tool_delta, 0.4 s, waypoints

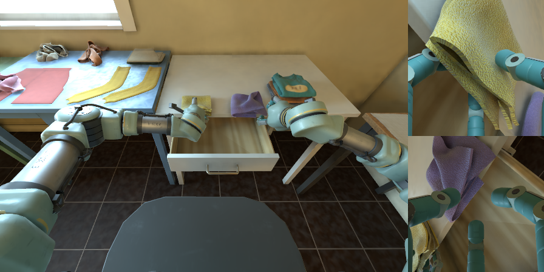R 243 409 466, 0 61 79, 0 79 -61, 36, tips 0 -26 146, 22 13 147, -22 13 147. L -38 475 559, 1 47 88, 0 -88 47, 43, tips 0 30 147, 24 -14 146, -26 -15 146. Base. Head 0 49. Camera 1294, 0 75 66, 100 0 0

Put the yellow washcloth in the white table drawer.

R500500501500500500501i500500500m500500500 L500500501500500500468t500485495i484510494m518510493 B500500500 E499500
